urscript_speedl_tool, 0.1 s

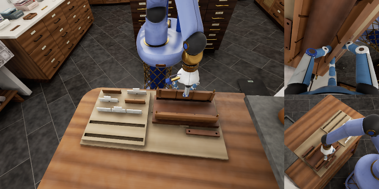R 156 520 417, 1 100 -4, 14 4 99, 31, tips 0 -8 146, 27 16 146, -26 18 145. Base. Camera 610, -7 77 63, 100 8 0

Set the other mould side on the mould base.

speedl(in_tool([-0.002, -0.003, -0.001, 0.00, 0.00, 0.00]), a=5)
rq_move(225)
set_thumb([0.000, 0.000, 0.000])
set_index([0.000, 0.000, 0.000])
set_middle([0.000, 0.000, 0.000])
set_base([0.000, 0.000, 0.00])
